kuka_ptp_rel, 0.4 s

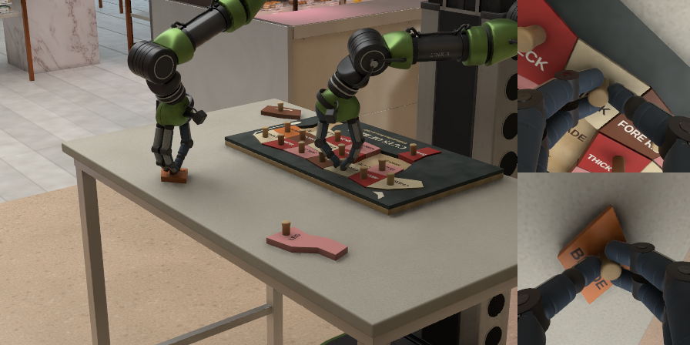R joints -7 38 32 -8 -104 -13, 601 -172 882, 9 3 -100, 93 34 9, 3, tips 0 -9 145, 12 10 147, -12 11 146. L joints -29 -19 108 18 -58 148, 334 56 897, -5 7 -100, 57 -82 -9, 2, tips 0 10 145, 12 -9 147, -12 -9 147. Torso joints 794. Base. Camera 1424 1324 1475, -54 -77 -34, -82 58 -2

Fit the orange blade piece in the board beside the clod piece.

R: PTP_REL {A1 0.00, A2 -0.48, A3 1.05, A4 -0.02, A5 -0.56, A6 -0.08}
R: GRIP(0.0)
L: PTP_REL {A1 -0.08, A2 -0.21, A3 0.15, A4 -0.03, A5 0.08, A6 0.07}
L: GRIP(0.2)
